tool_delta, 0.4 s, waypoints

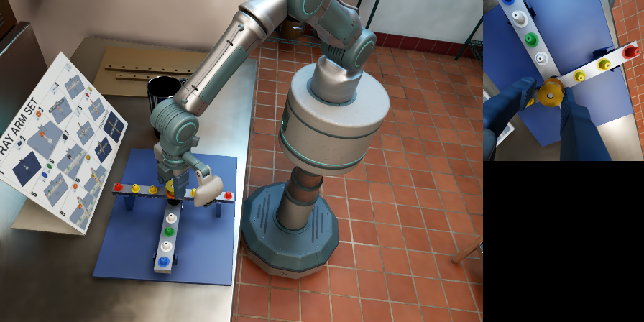R -89 770 532, -1 100 0, 71 0 -70, 47. Base. Camera 1777, 7 76 64, 100 -10 0

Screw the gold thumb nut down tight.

R517493499499500400500 B500500500
